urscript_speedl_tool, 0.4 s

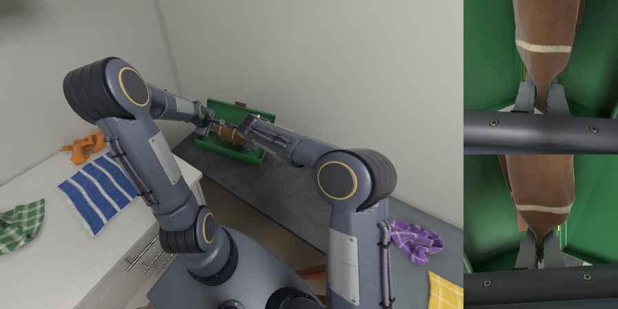R 107 552 507, 22 83 52, 31 -56 77, 6. L -89 552 589, 22 82 52, -32 57 -76, 11. Base. Camera 629, 0 79 61, 100 0 0

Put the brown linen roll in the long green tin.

speedl(in_tool([0.003, -0.091, 0.034, 0.34, 0.00, 0.00]), a=5) # right
rq_move(243) # right
speedl(in_tool([0.000, 0.091, 0.034, -0.34, 0.00, 0.00]), a=5) # left
rq_move(243) # left
set_base([0.000, 0.000, 0.000])
